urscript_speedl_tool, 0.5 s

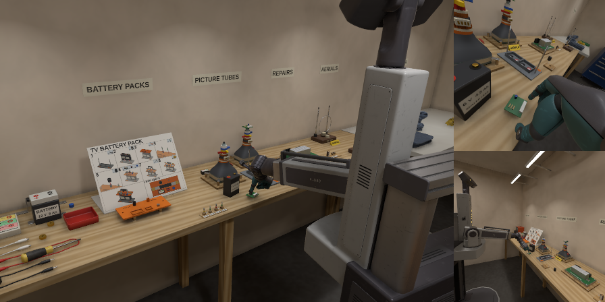R 153 747 1461, -26 95 19, 59 0 81, 33, tips 15 12 122, 16 83 123, 6 36 86, -9 31 78, -18 32 70. Base. Camera 1603, 1 35 94, 100 -2 0

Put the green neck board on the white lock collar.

speedl(in_tool([0.017, 0.042, 0.080, -0.01, 0.00, 0.02]), a=5)
rq_move(152)
set_thumb([-0.001, -0.009, 0.001])
set_index([-0.002, 0.007, 0.000])
set_middle([0.000, 0.002, 0.001])
set_ring([0.000, 0.000, 0.000])
set_little([-0.001, 0.000, 0.002])
set_base([0.000, 0.000, 0.000])
